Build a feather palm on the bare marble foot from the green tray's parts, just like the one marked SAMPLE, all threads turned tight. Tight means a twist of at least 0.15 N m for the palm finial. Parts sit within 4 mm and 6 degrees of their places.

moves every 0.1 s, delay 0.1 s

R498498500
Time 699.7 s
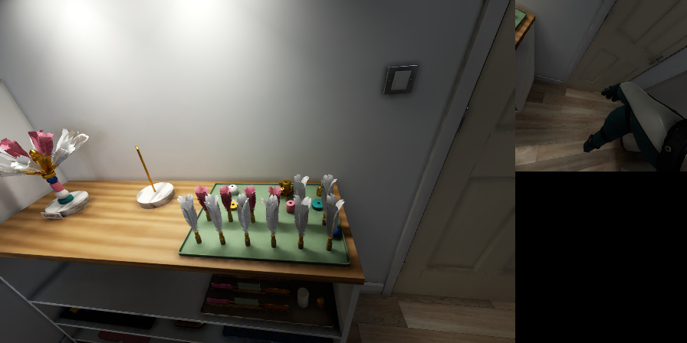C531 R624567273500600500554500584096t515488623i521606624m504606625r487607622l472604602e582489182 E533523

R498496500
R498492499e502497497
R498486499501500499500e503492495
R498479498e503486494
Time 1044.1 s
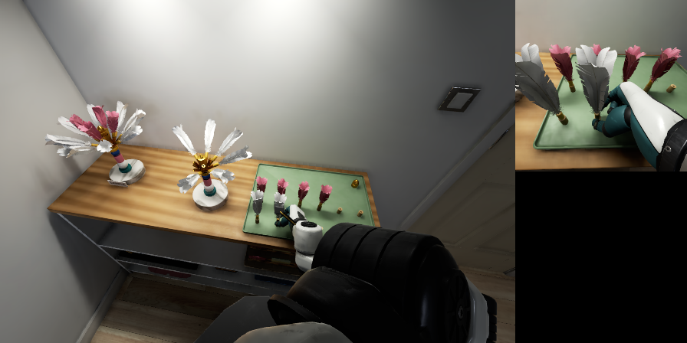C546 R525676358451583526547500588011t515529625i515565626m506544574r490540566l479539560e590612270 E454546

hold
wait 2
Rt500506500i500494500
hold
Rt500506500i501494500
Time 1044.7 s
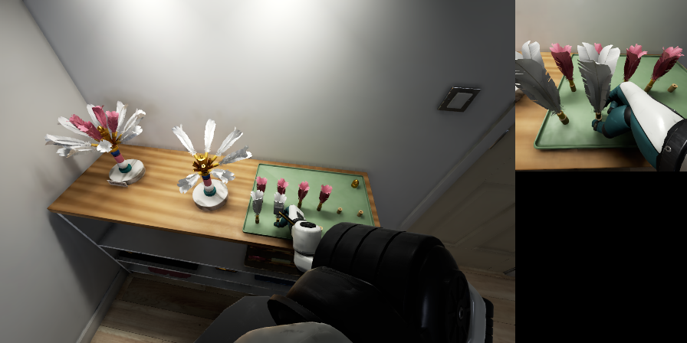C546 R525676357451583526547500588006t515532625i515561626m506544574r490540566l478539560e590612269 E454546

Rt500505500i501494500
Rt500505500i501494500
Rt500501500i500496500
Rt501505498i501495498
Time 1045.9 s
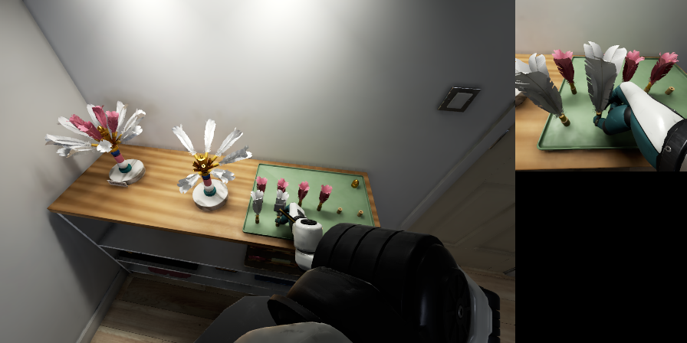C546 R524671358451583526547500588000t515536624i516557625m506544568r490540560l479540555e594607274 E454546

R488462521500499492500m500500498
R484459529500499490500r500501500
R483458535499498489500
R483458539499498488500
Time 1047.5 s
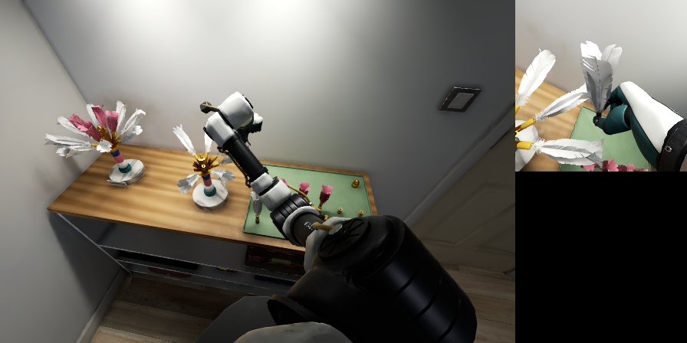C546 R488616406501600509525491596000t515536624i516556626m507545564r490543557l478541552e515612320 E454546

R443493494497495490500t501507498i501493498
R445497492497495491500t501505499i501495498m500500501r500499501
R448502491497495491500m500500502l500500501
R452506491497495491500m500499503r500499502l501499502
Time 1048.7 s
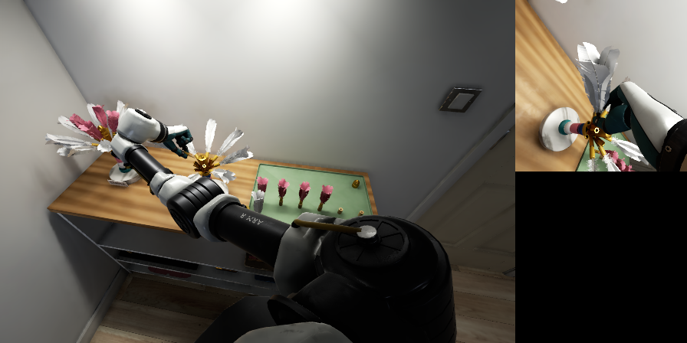C546 R439630395535594499504499600000t516535625i517557625m507544566r490542559l479540553e474588311 E454546

R496506495
hold
hold
hold
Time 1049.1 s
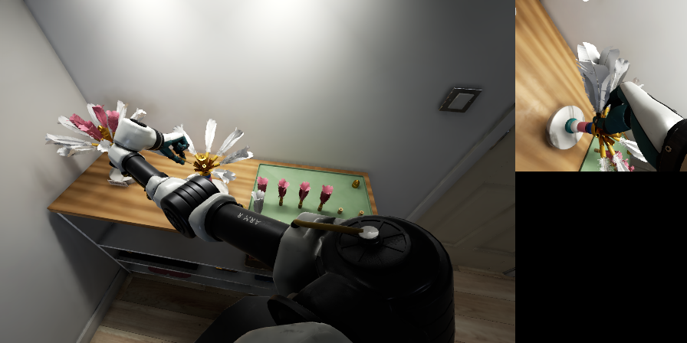C546 R437633394536593499503499600000t516535625i517557625m507544566r490542559l479540553e474588310 E454546

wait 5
R501497498
R502497498
hold
hold
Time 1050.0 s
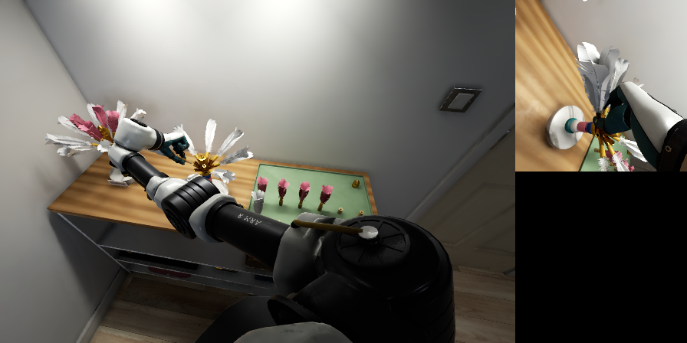C546 R437632393536593499503500600000t516535625i517557625m507544566r490542559l479540553e474589310 E454546

R500497498
hold
R500498498
R501499499500502500500
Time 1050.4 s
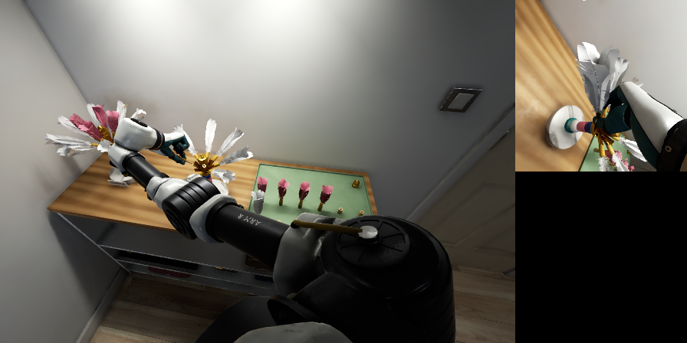C546 R437632393536593499503500600000t516535625i517557625m507544566r490542559l479540553e474589310 E454546

R502500500500503500500
R502499501500504500500
R503500500
R502499500500502500500
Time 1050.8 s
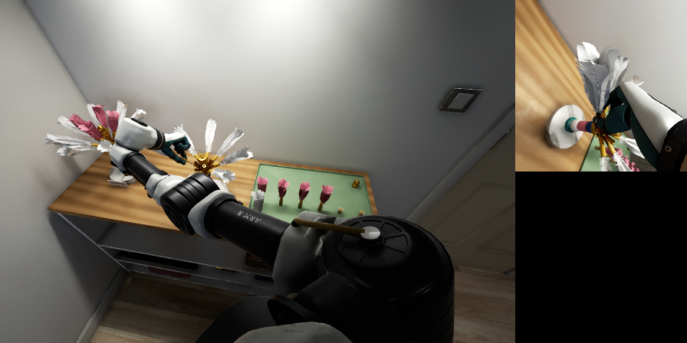C546 R438633394536593497508500600000t516535625i517557625m507544566r490542559l479540553e474586312 E454546

R503501498
R502499498
R503500498
R503499498
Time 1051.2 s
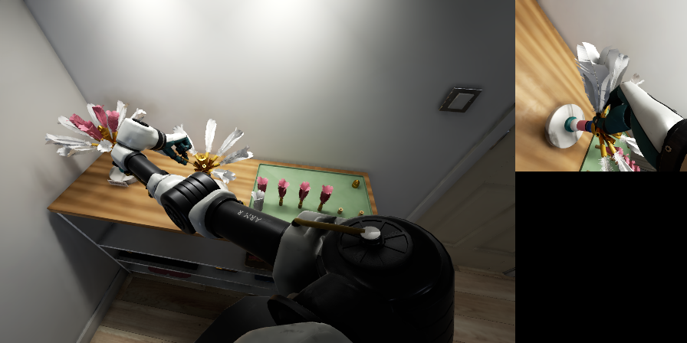C546 R439634394536593497509500600000t516535625i517557625m507544566r490542559l479540553e474586312 E454546

R503500498
hold
hold
hold
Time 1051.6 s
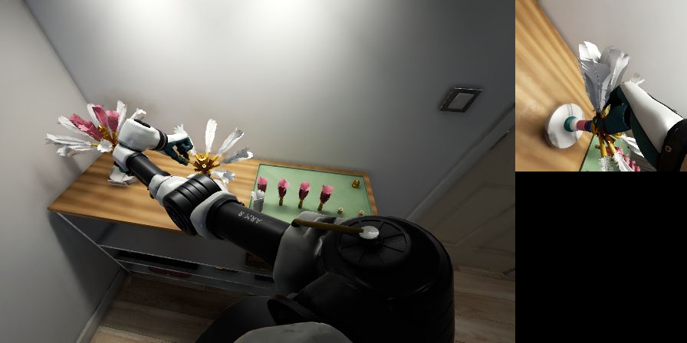C546 R439634394536593497509500600000t516535625i517557625m507544566r490542559l479540553e474588312 E454546

R501498498
R502499498
R503500498
R504501498
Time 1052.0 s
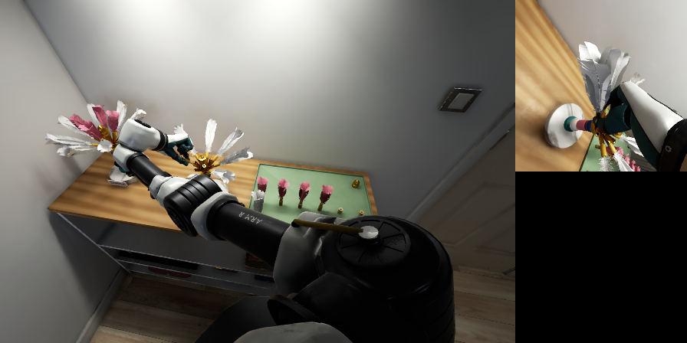C546 R440635394536593497509500600000t516535625i517557625m507544566r490542559l479540553e475589311 E454546

R505501498
R505501498
R505501498
R505501498
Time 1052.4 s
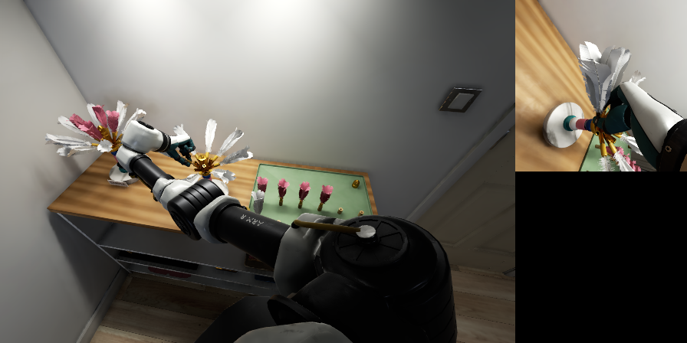C546 R442636394536593497508500600000t516535625i517557625m507544566r490542559l479540553e476591311 E454546

R504501498
R503500498
R503500498
hold
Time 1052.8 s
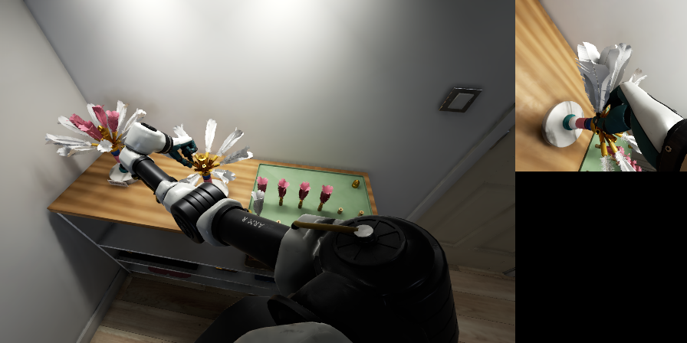C546 R443637394536593497508500600000t516535625i517557625m507544566r490542559l479540553e477593310 E454546

hold
R500498498t500505498i500496499m500500501r500500501
R500497499t500502500i500499500r500500501
R499494499t500499500i500501500m500500499r500500499
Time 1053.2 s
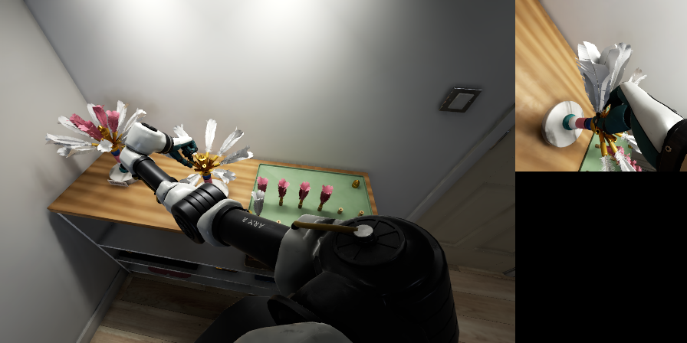C546 R443637394536593497509500600000t516535624i516558626m507544567r490542559l479540553e477593310 E454546

R498491499t500497500i500503500m500500499r500500499
R496486498t500495500i500504500
R496481498t500491499i499509499m500500502r500500502l500500502
R501476497501500502500t500494500i499507500r500500503l500499504
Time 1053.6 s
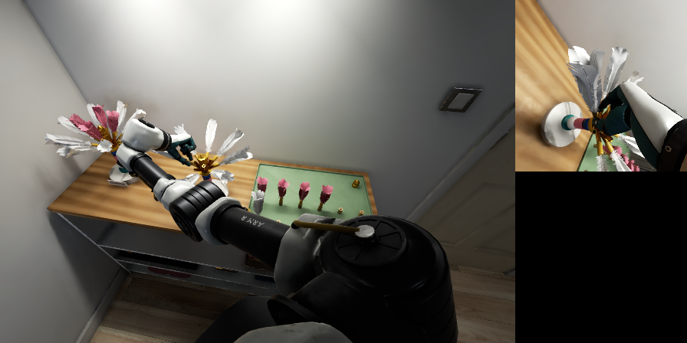C546 R442632394536593497508500600008t516530625i516562626m507544566r490542559l479540554e476591311 E454546

R508475496502500504500m500498504r499500504
R518476494502500505500m500498504r499500503l500499504
R526476491503500506500m500499504l500500502
R534477488504500507500t499500500r500500502l500500502
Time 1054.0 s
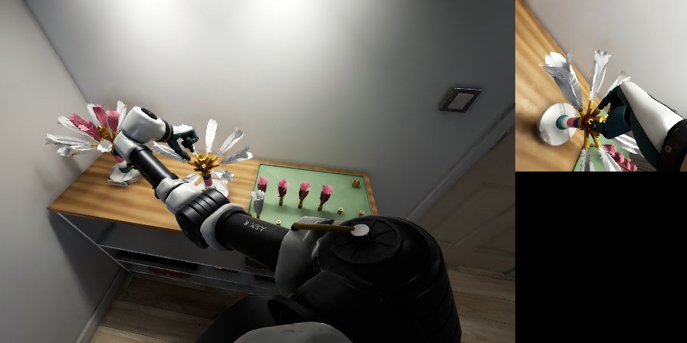C546 R448623392529596500509497600013t516526625i515567626m507542571r490542563l478539558e481600308 E454546

R539479485504500508500m500501502
R544482482503501508500
R547485480503501508500m499501502r500499501
R549489478504500508500
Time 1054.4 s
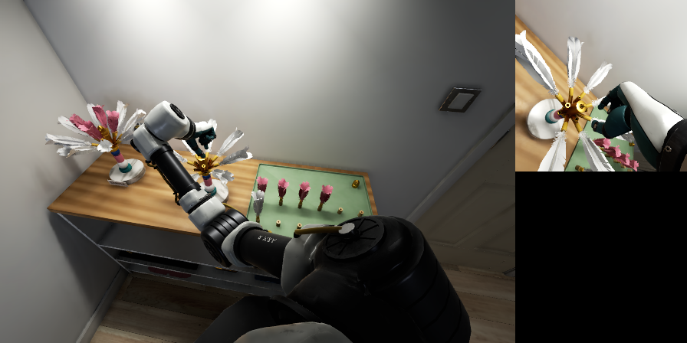C546 R465616386518598505510493599014t515526625i515567626m507543573r490542565l478539559e493613305 E454546

R551493477504500508500r500499501
R551498476504500508500r500499501
R550504477504501508500
R548512480504501508500
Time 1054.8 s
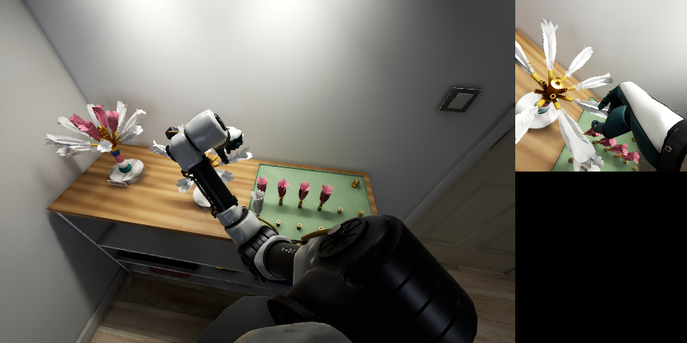C546 R488617376504599512511487599014t515526625i516567626m506543574r490540566l478539559e515625301 E454546

R546519484503501507500
R541525490503501507500
R537530496502500507500
R533535500501500508500
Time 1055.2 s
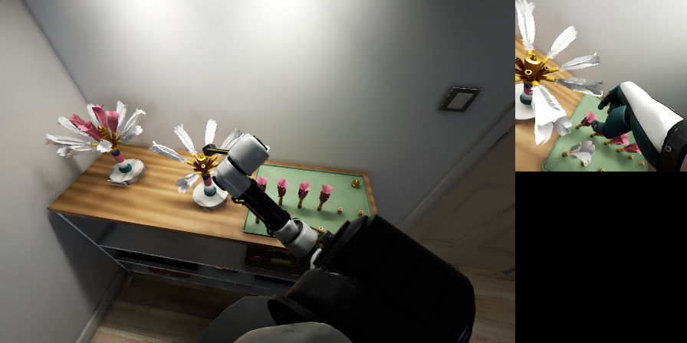C546 R505628373494599516513485598014t515526625i516567626m506543574r490540566l478539559e555625299 E454546

R530538502501500508500
R525541500500500509500
R521542497499499511500
R516542491498497514500
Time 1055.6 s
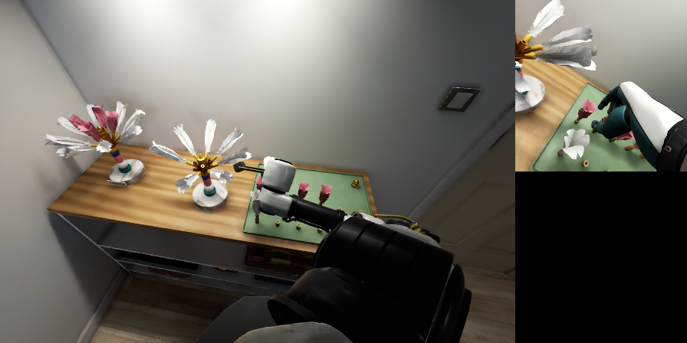C546 R514643373483597516514486598014t515526625i516567626m506543574r490540566l478539559e588603300 E454546

R511542486497496515500
R504538481495495516500
R498532480495495517500
R494525480496495516500
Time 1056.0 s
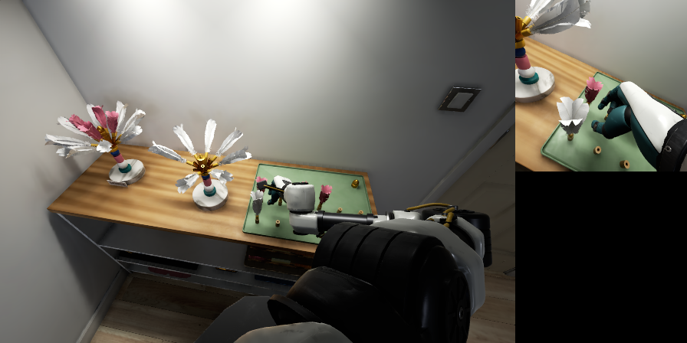C546 R516659366460591509510495599014t515526625i516567626m506543574r490540566l478539559e597593296 E454546

R492519483497496515500
R492512488497497511500
R493507492498497507500
R495503496
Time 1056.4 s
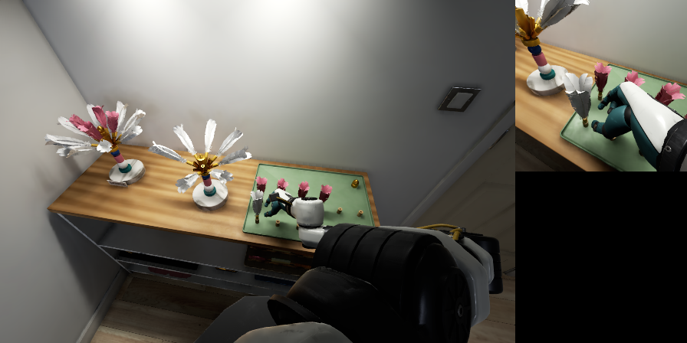C546 R513665361445584503505500600014t515526625i516567626m506543574r490540566l478539559e597598288 E454546

hold
R498499500500500500500
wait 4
R498500501
R497500502
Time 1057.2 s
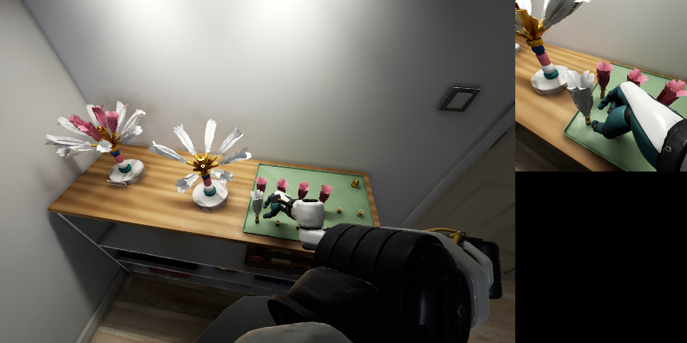C546 R512666360445583502505500600014t515526625i516567626m506543574r490540566l478539559e597599287 E454546

R497500501
hold
R498499500
hold
R498500500t501502499i500498499
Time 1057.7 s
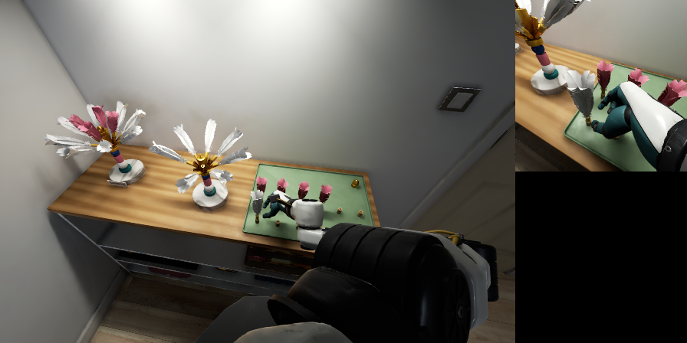C546 R512666361445583502505500600014t515526625i516567626m506543574r490540566l478539559e596600287 E454546

R496503500t500502500i499498500
R494507501
R491512501
R488516500500501500500i500499500
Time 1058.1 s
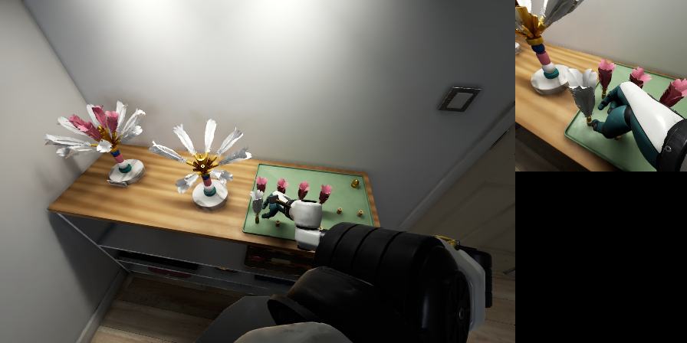C546 R511668361445583502505500600011t515528625i515566626m506543574r490540566l478539559e592607283 E454546

R486517500
R487515500500500500500
R491510500
R494506500
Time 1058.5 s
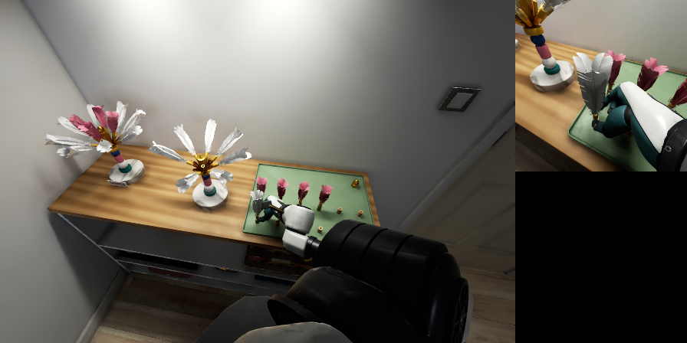C546 R506675361444583503505500600011t515528625i515566626m506543574r490540566l478539559e584617277 E454546

hold
hold
hold
hold
hold
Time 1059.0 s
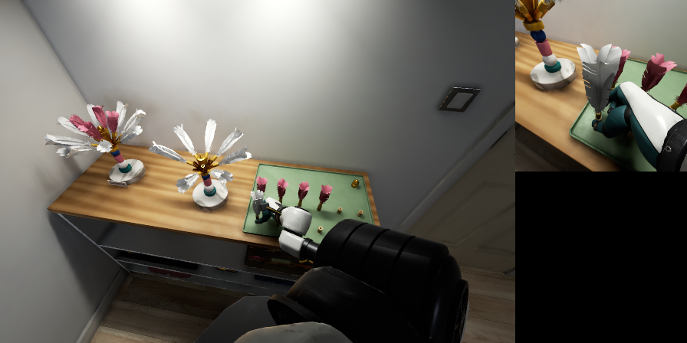C546 R505676361444583503505500600011t515528625i515566626m506543574r490540566l478539559e583618276 E454546

Rt500506500i500493500
hold
Rt500506500i501493500
Rt500505500i501493500
Rt500505500i501493500
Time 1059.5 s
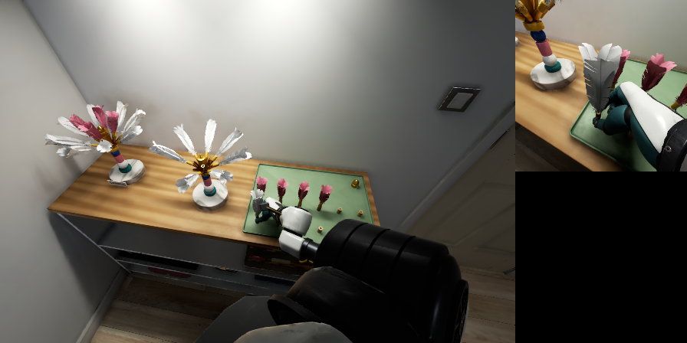C546 R505676361444583503505500600002t515534625i516559626m506543574r490540566l478539559e583618277 E454546

Rt500503499i500496499
Rt501507497i501492496m500500499r500500499l501500499
Rt501512495i502488494m501500497r500500497l501500497
R499498500t502513495
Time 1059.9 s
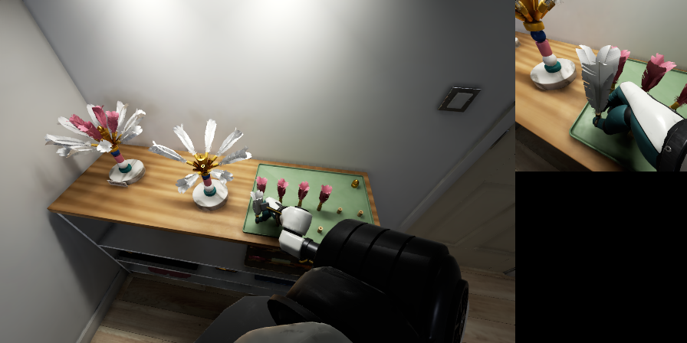C546 R505676361444583503505500600000t515534624i516556626m506543573r490540565l479539558e583618276 E454546

R499495500t501514496i502488496m500500497r500500497
R499491500i502488496m500500497r500500497l501500498
R499487500m500500497l501501498
R498480500i502487495m500500497r500500497l500500498
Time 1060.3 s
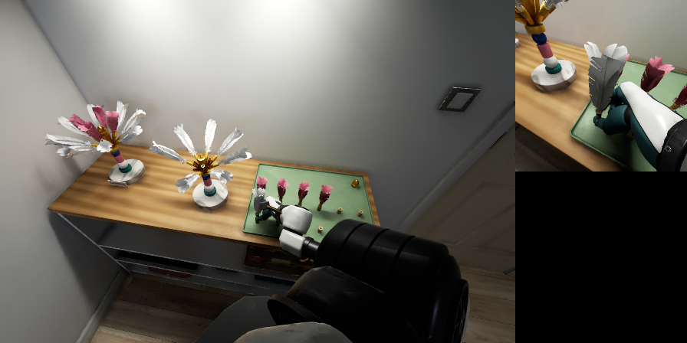C546 R505672361444583503505500600000t515536624i516556626m507543569r490540561l479540555e585616278 E454546

R497472502501499497500m500500497r500500497l500500498
R495463505503498494500
R492456508504497491500m500500497r500501497l500501498
R489451510504496488500
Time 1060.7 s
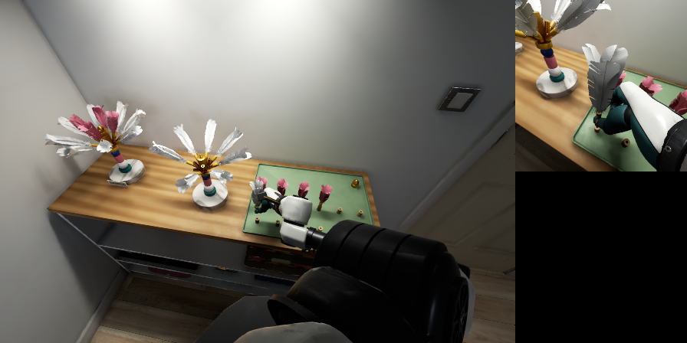C546 R504659363450587504503496600000t515536624i516556626m506544566r490540558l479540553e590608287 E454546

R486448513505495486500
R484447514506495486500m500501498r500501499l500501499
R483448514506494486500
R481452513505493487500
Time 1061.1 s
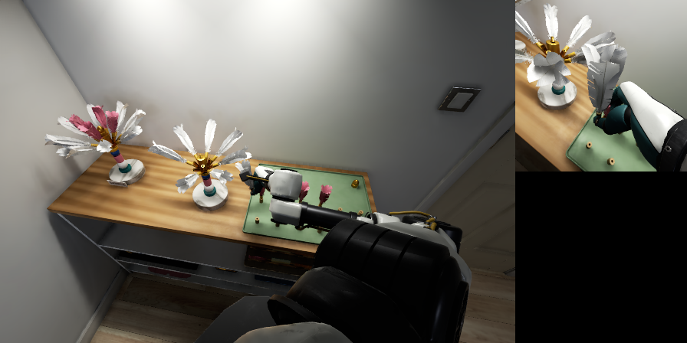C546 R499638369468594508494489599000t515536624i516556626m507545564r490541557l478541552e588602302 E454546

R479456512505492487500t502512496r500501499l500501499
R476462512505492488500
R472468512504491489500
R468475513503490489500
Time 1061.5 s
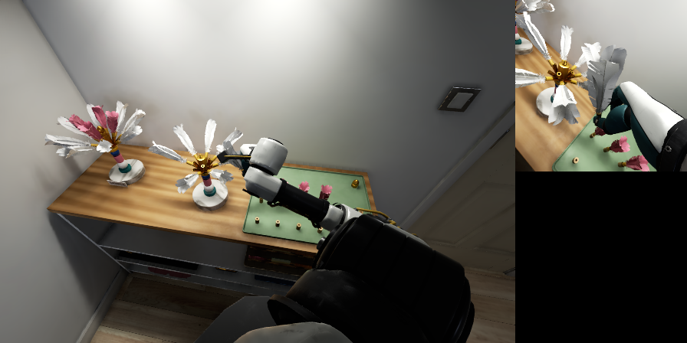C546 R491623374483598512480485597000t515536624i516556626m507545563r490542556l478542551e564618306 E454546

R463480513503490489500
R458486511503489488500
R453491509503489487500
R449498506503489486500
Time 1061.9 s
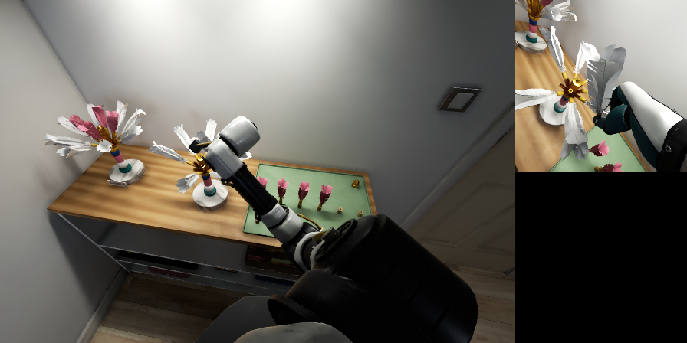C546 R475617379497599513463487592000t515536624i516556626m507545563r490542556l478542551e525625305 E454546

R447504504503488486500
R447511501503488486500
R449517500503488486500
R454522500503489487500
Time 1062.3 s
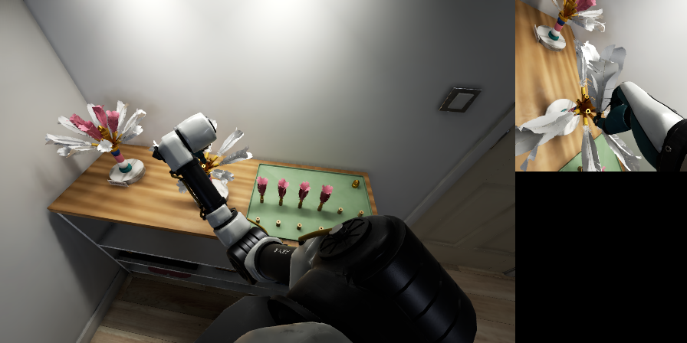C546 R454622381515597517446494584000t515536624i516556626m507545563r490542556l478542551e497620299 E454546

R462525500503491488500
R472523499502493491500
R481517499502495494500
R491509499502497497500
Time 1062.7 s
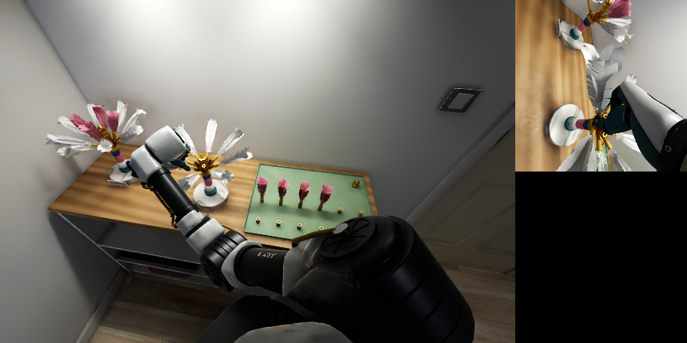C546 R441632381527594523436500577000t515536624i516556626m507545563r490542556l478542551e489616295 E454546

R497504498
hold
hold
R500498499
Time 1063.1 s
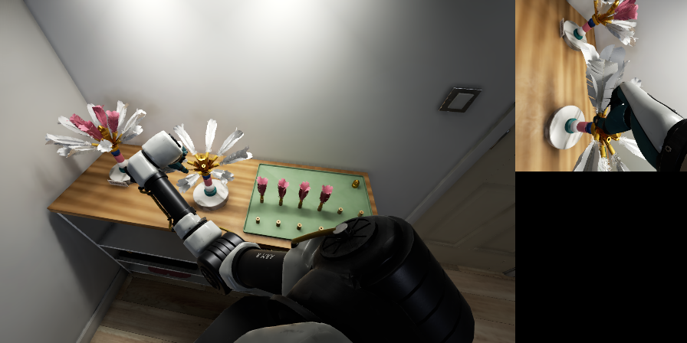C546 R441632381527593523436500576000t515536624i516556626m507545563r490542556l478542551e488616294 E454546

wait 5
R501497497
R502497497
hold
hold
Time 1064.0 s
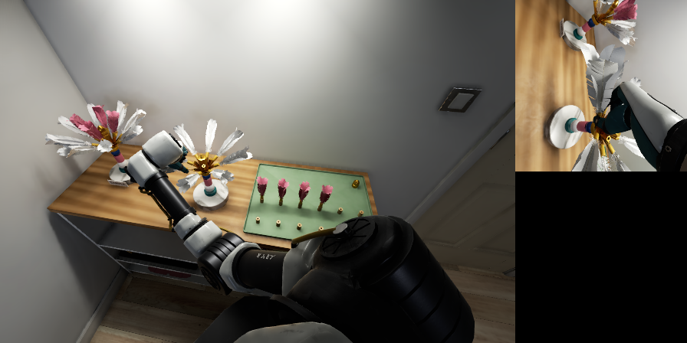C546 R441632381527593523436500577000t515536624i516556626m507545563r490542556l478542551e489616294 E454546

hold
R500498499498499499500
R500499499496497497500
R499499500494494494500
R499500500491492492500
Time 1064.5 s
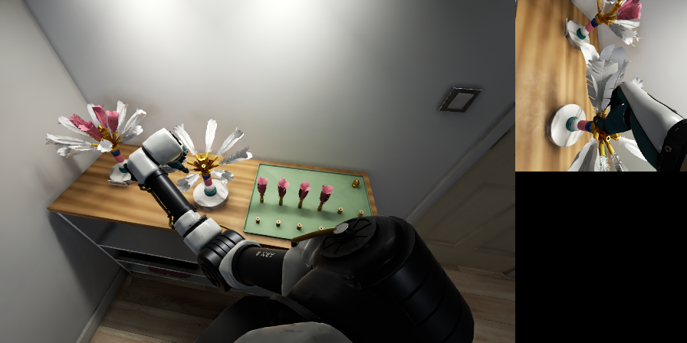C546 R441633381531593520433506573000t515536624i516556626m507545563r490542556l478542551e488614297 E454546

R499499501489490491500
R499500501489490491500
R500500500491492493500
R501500500494496495500
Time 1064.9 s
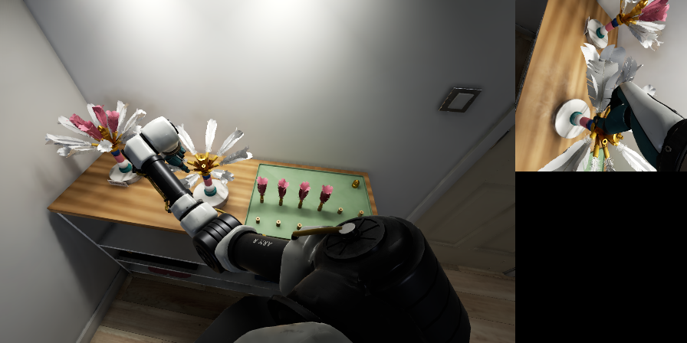C546 R442633382540591510425527561000t515536624i516556626m507545563r490542556l478542551e485608304 E454546

R501500500497498498500
R502500500
hold
R502500500
